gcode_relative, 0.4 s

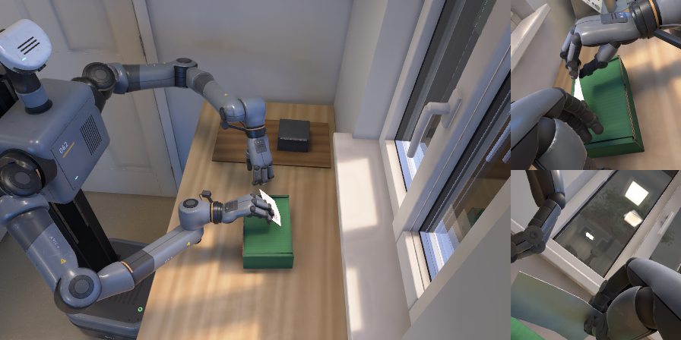R 674 -22 970, 77 17 -61, 60 15 79, 0, tips 17 42 123, 24 54 125, 6 55 124, -13 50 121. L 605 122 973, -13 6 -99, -56 82 12, 42, tips 17 -18 123, 26 -76 125, 6 -76 124, -15 -77 121. Base. Camera 766 -683 1896, -13 66 -74, 98 19 0

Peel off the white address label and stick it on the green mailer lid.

T1 G91 G1 X-6.9 Y-22.8 Z-29.7 A0.0 B0.0 C0.0 S0.3
T2 G91 G1 X14.9 Y-22.8 Z-12.4
